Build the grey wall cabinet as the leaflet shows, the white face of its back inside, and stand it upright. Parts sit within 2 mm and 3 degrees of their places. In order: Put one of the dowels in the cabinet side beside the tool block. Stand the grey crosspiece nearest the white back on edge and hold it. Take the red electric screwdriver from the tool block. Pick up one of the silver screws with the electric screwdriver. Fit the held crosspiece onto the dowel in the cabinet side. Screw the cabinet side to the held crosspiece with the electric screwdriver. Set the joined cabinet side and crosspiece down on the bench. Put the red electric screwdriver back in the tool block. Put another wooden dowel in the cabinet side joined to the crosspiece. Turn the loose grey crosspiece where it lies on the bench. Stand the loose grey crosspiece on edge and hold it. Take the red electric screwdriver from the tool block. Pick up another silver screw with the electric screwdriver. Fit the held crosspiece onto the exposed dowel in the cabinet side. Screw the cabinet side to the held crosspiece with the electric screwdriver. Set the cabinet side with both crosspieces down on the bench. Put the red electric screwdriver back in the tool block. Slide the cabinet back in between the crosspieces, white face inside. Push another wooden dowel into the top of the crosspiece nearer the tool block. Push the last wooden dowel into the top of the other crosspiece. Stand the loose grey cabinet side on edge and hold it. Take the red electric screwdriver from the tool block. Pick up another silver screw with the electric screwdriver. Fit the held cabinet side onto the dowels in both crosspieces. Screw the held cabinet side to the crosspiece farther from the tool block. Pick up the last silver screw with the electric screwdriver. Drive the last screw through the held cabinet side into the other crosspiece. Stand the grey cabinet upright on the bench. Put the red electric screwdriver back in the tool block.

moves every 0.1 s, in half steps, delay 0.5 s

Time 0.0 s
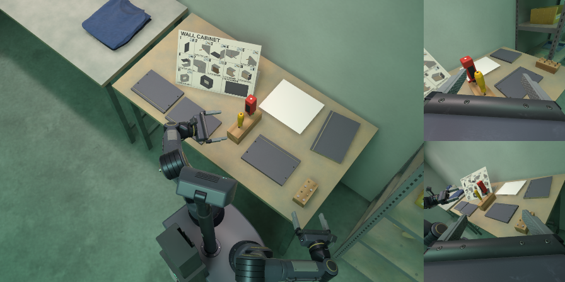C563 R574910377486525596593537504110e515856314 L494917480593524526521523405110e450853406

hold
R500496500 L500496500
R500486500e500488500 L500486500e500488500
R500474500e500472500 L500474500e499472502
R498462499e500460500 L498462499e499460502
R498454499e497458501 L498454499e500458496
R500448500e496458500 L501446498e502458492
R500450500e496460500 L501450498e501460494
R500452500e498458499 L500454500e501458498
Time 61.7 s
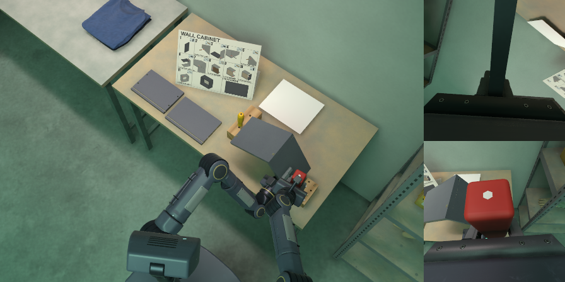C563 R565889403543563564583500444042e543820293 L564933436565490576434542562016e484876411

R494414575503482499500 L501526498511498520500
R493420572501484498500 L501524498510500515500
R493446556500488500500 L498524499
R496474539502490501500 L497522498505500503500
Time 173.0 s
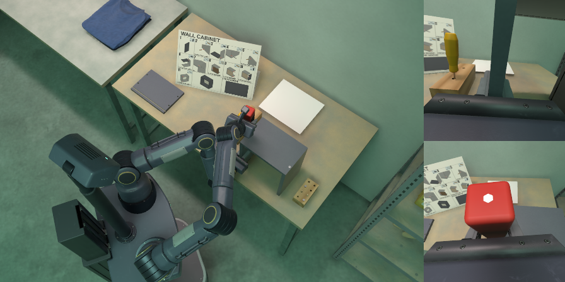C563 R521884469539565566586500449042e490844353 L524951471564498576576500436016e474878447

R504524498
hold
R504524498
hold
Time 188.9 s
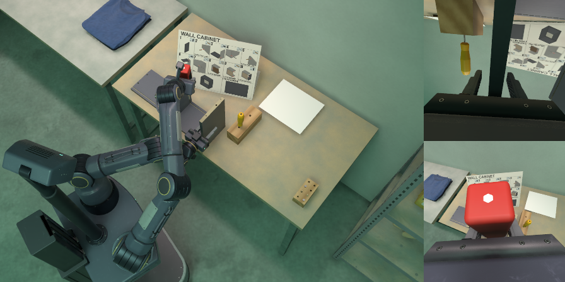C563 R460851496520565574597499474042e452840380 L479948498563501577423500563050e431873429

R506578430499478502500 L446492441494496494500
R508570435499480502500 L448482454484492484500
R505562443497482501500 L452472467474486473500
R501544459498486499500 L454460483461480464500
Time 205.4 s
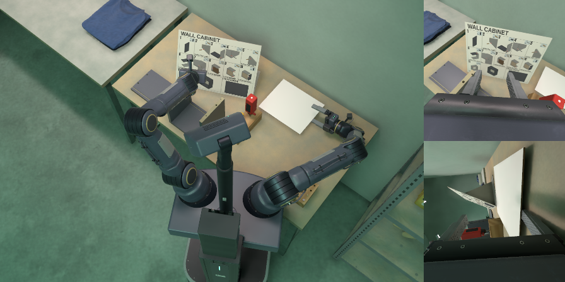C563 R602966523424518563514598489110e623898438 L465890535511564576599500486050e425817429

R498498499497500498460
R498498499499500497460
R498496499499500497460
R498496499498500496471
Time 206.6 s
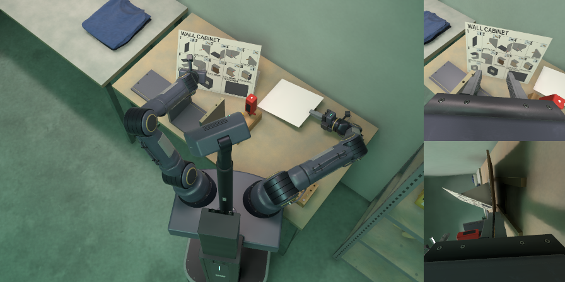C563 R600966524425523562518597485002e622894440 L465890535511564576599500486050e425817429

R499498497
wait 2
R499490497
R499482497
R498466499
R497450501501500498500
R492436509502498492500
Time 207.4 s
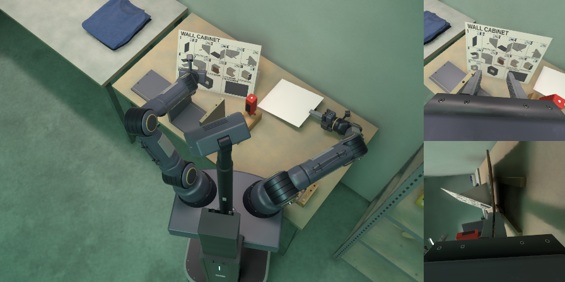C563 R600966524426525562519597484002e622893440 L465890535511564576599500486050e425817429

R487428518505496484500
R478420534509494473500
R472416544511492460500
R464412542513490454500
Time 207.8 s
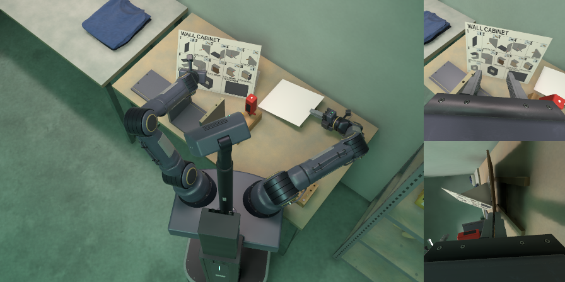C563 R600963524426526562520597483002e622890439 L465890535511564576599500486050e425818429

R461408531513488450500
R455408502513486450500
R453408473510484450500
R449406457507480451500
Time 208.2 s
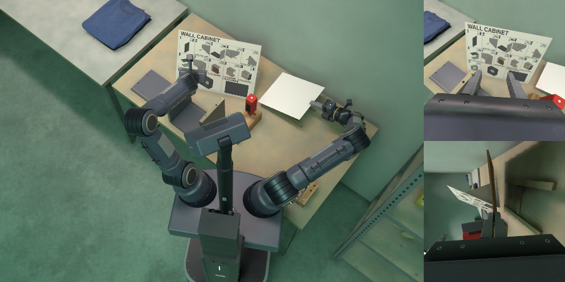C563 R598948529428534561533594487002e619875440 L465890535511564576599500486050e425817429

R449410452504476454500
R450410450503474455500
R449410448501474454500
R449408448501472454500
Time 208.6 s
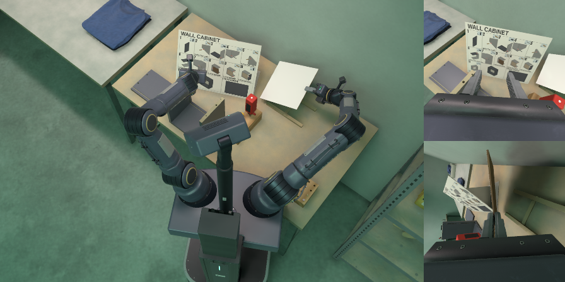C563 R589930535440554559565576498002e607852439 L465890535511564576599500486050e425817429

R451408449498472455500
R451408449496470456500
R450408450495470458500
R451406449494468459500
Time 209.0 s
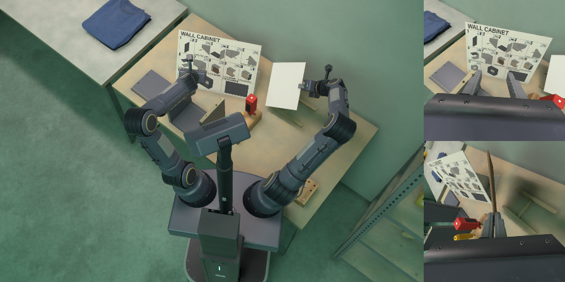C563 R579910525454572552587547514002e592830427 L465890535511564576599500486050e425817429

R451408449491466460500
R451408449487466462500
R451406449487466462500
R454410452488466465500
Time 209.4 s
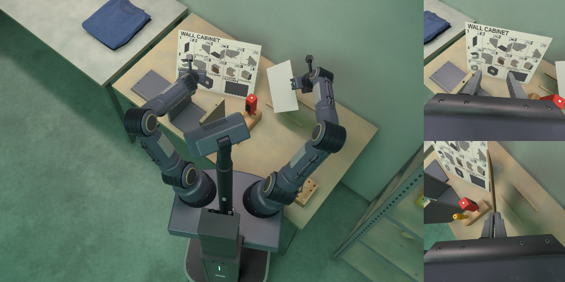C563 R568890514472586543593515533002e580820413 L465890535511564576599500486050e425817429

R457416454487468467500
R466438467489476475500
R478458478493484484500
R490480490497494494500
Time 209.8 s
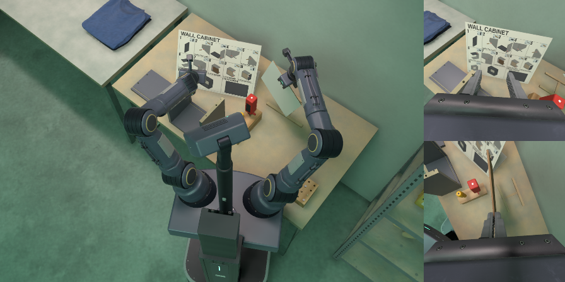C563 R558870503491595531583490555002e576818407 L465890535511564576599500486050e425818429

R497492494499498497500
hold
hold
hold
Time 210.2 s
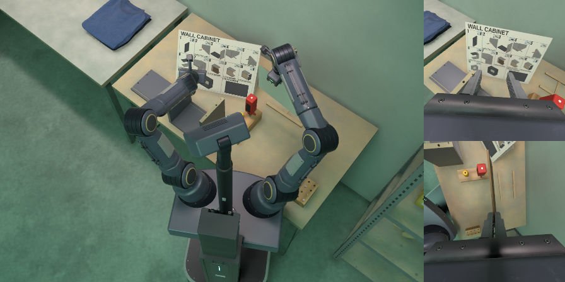C563 R549853494508597523565477572002e573817410 L465890535511564576599500486050e425817429

hold
R501500498
R501502498
hold
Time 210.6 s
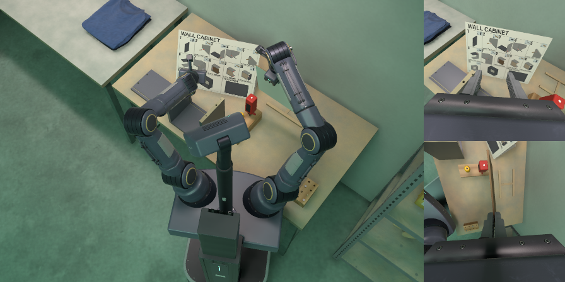C563 R548851492511597522562476575002e572817411 L465890535511564576599500486050e425818429

hold
R499496497501500498500
hold
R499498497 B501502500
B503509500
B506520500
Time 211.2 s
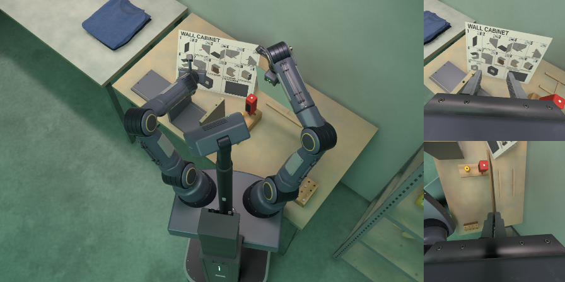C563 R548851492511597522562476575002e572817411 L465890535511564576599500486050e425817429

B509531500
B511539500
B514547499
B516554499
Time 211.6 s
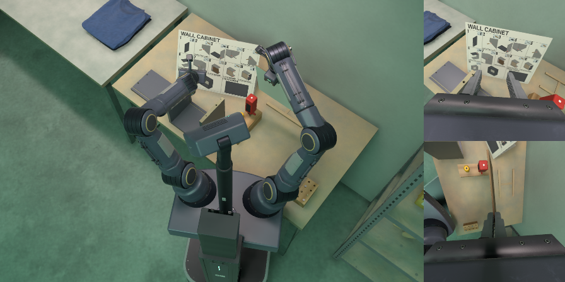C563 R548851493512597522562476575002e571817411 L465890535511564576599500486050e424817429

B518560499
B519563500
B519564500
B518562500
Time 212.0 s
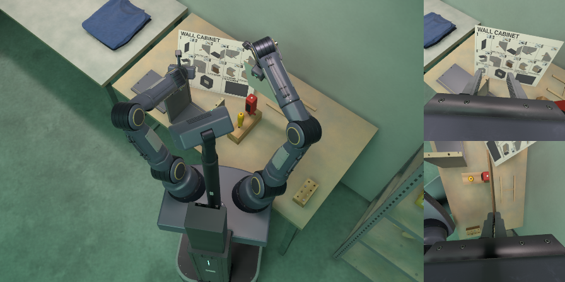C563 R534851499512597522562476575002e560817417 L451890542511565576599500486050e413818435

R504498493500500500500 B519562499
B517557499
B515552500
B513546500
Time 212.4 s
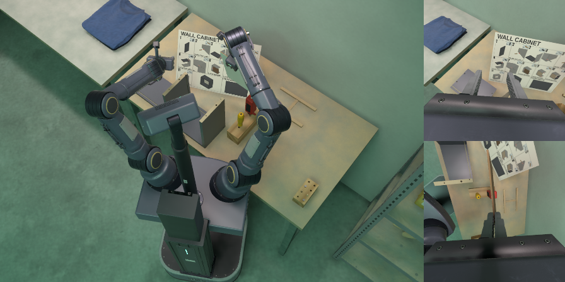C563 R509851512512597522562476575002e536817429 L427890554511565576599500486050e389818447

B511538499
B509529499
B506518500
R506498497
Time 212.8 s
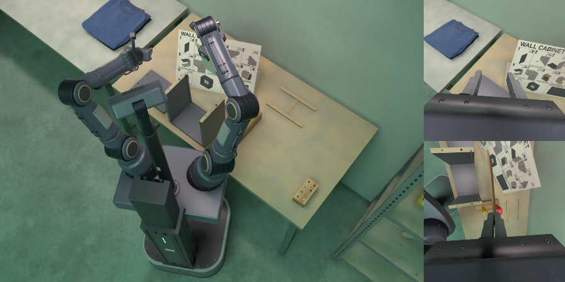C563 R485851523512597521562476575002e511817441 L402890566511565576599500486050e365817459

hold
hold
hold
hold
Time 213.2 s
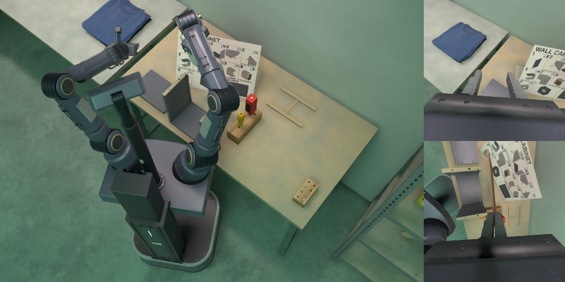C563 R471851530512597521562476575002e496817448 L388890573511564576599500485050e349817467

hold
hold
hold
R499498495492500507500
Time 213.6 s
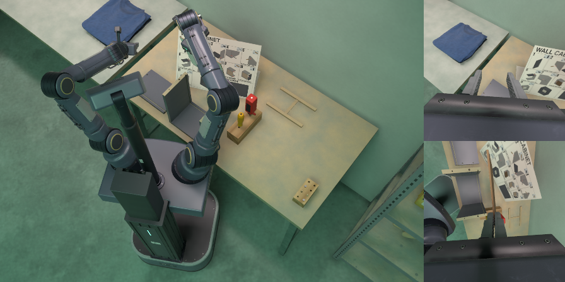C563 R471851530512597521562476575002e494817449 L388890573511564576599500485050e347817467

R497500494482500515500
R498502496481500517500
R496502495482500515500
R497500494487500511500
R499500495492500507500
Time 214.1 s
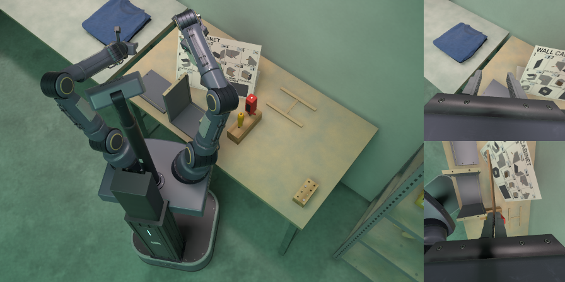C563 R471851531512597521562476575002e494817449 L388890573511564576599500485050e347817468

hold
hold
hold
hold
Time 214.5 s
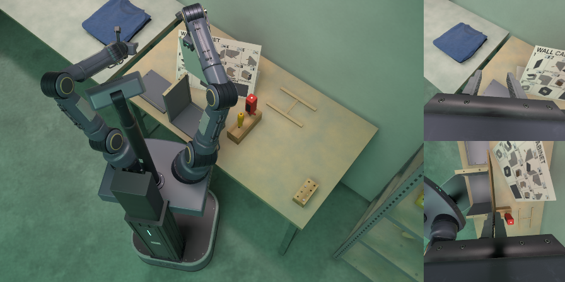C563 R470852530501600508564494577002e493818455 L388890573511564576599500485050e347818468

hold
R500496496
hold
hold
R501498498
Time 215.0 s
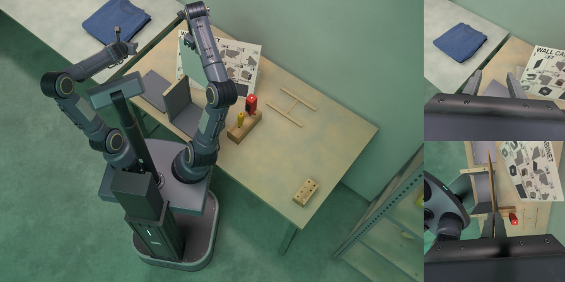C563 R470852530498600504564499577002e493818456 L388890573511564576599500485050e347817468

hold
R501500498
R499504497499500502500
R499510497
R502512497
R502510497
R503504495
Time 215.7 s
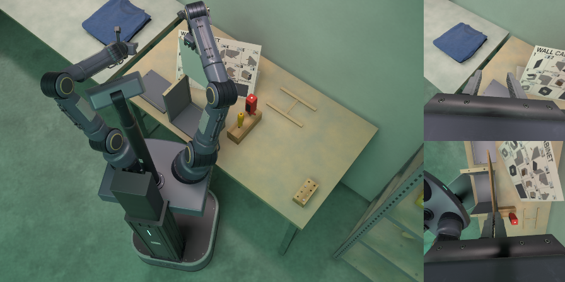C563 R470852529498600504564499577002e493818456 L388890573511564576599500485050e347817468

R504500493
R505498491
R507498492
R507498495
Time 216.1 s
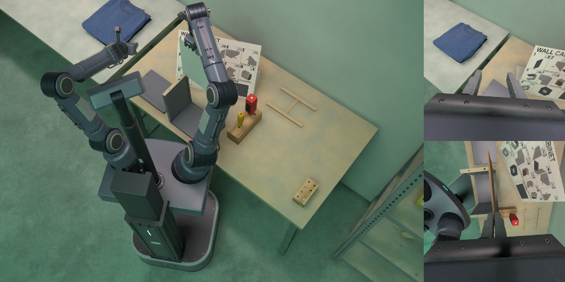C563 R470854529497600503564499577002e494818456 L388890573511564576599500485050e347817468

R507500500
R506500501
R506498501
R506498501
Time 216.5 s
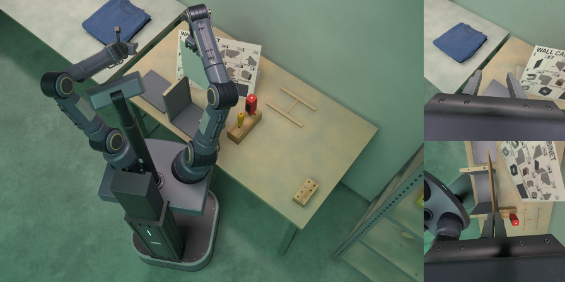C563 R471855529497600504564499577002e494818454 L388890573511564576599500485050e347817468

R504498500
R501498498
R500498493
R499498490
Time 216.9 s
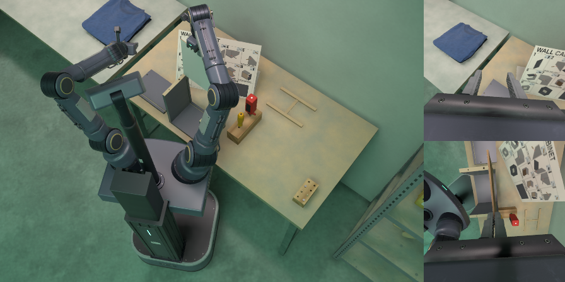C563 R472855529496600504564500577002e495818454 L388890573511564576599500485050e347817468

R498498492
R497500494498498499500
R496500495
R497500498
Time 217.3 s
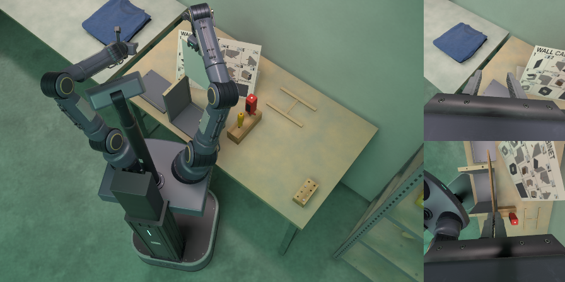C563 R473855530497600503564500577002e494818455 L388890573511564576599500485050e347817468

R498498499499502497500
R500498500
R502500501498502499500
R502500501498504499500
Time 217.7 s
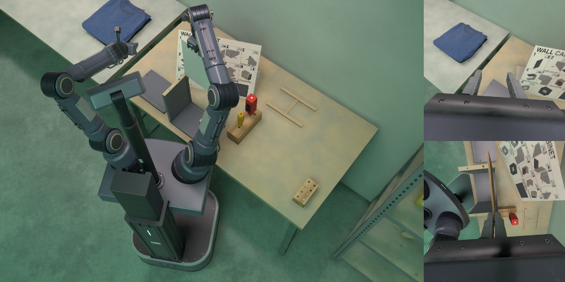C563 R472855528497600503563499577002e495818454 L388890573511564576599500485050e347817468

hold
hold
R499500497499500497500
R498500496
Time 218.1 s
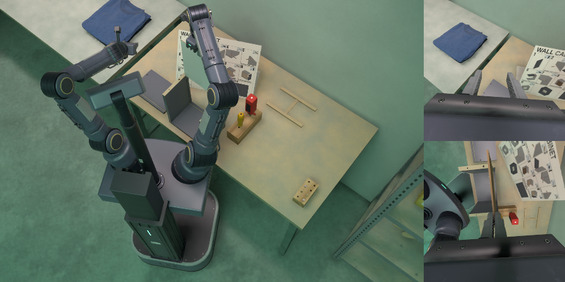C563 R472855529498600503564499577002e494818455 L388890573511564576599500485050e347817468

R498500496499498497500
R498498496
R498498496498498499500
hold
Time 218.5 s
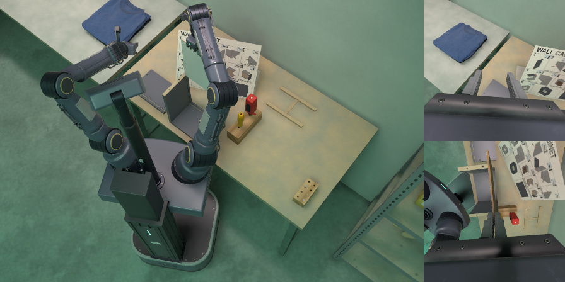C563 R472855529498600502565500576002e494818456 L388890573511564576599500485050e347818468

R499500497
R500500500498500499500
R500500500498502499500
hold
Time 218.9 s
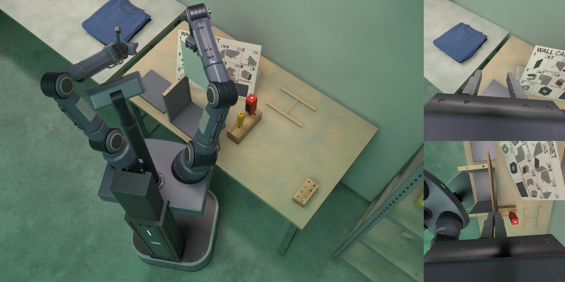C563 R471856529499600502564499577002e494818456 L388890573511564576599500485050e347817468

hold
R499500497
R499504497
R498510499499500497500
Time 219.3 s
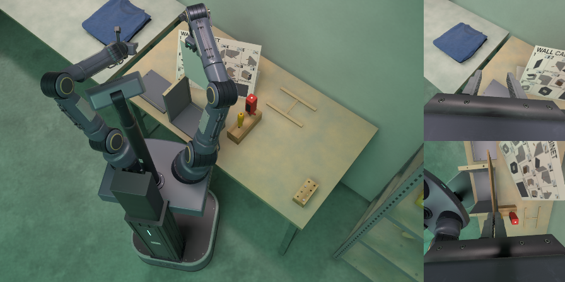C563 R471856529499600501564500577002e493818457 L388890573511564576599500485050e347817468

R497516498
R497524498498500499500
R497530498498500499500
R498540499
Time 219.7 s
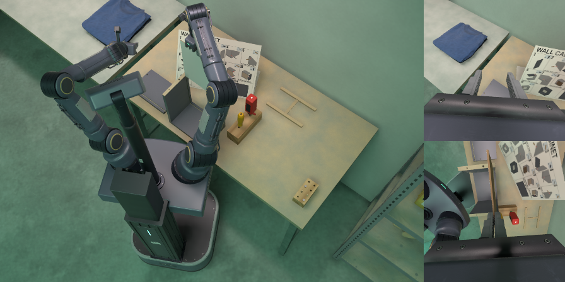C563 R471856530499600501564500577002e493818457 L388890573511564576599500485050e347817468

R499550497
R499558497
R499560497
R501562498
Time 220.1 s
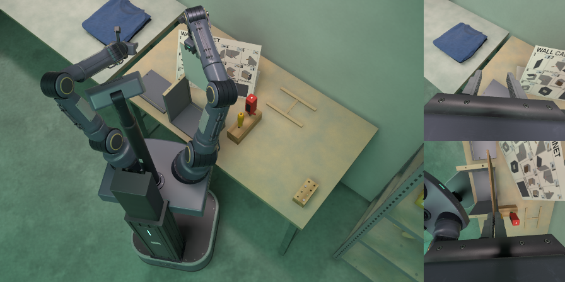C563 R470861530500600500564500577002e493818457 L388890573511564576599500485050e347817468

R501560498
R500560496
R500562496
R499564497
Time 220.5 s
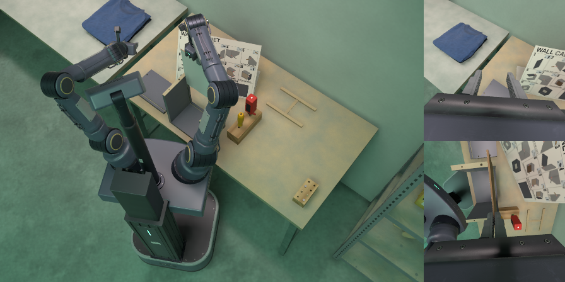C563 R470873530500600500564500577002e494818456 L388890573511564576599500485050e347817468

R499560497498500499500
R499560497
R502562497
R502560497
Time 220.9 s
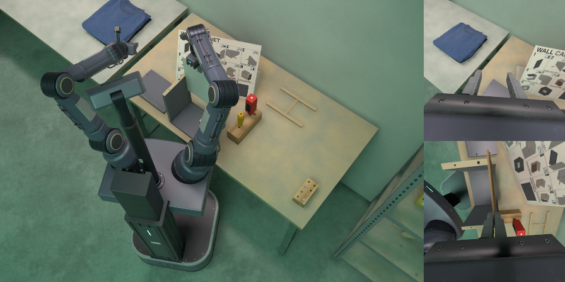C563 R470887530500600500564500577002e495819456 L388890573511564576599500485050e347817468

R500556496
R499548497
R499536497
R500524496
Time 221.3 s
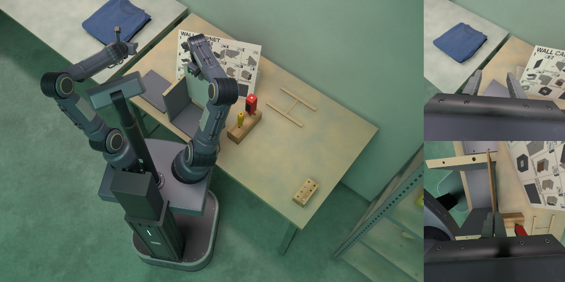C563 R470901530501600500564500577002e495819459 L388890573511564576599500485050e347817468

R500516496e507506508
R499512497
R499510497
R499506497
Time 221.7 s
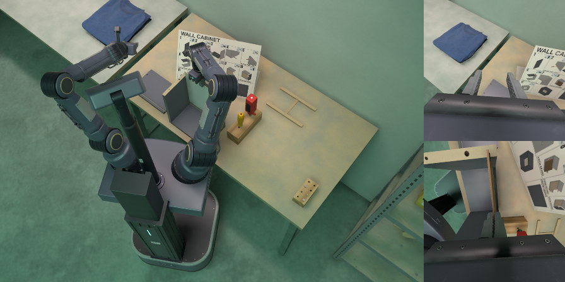C563 R470913530501600500564500577002e495821464 L388890573511564576599500485050e347817468

R500504496
hold
hold
R500500496
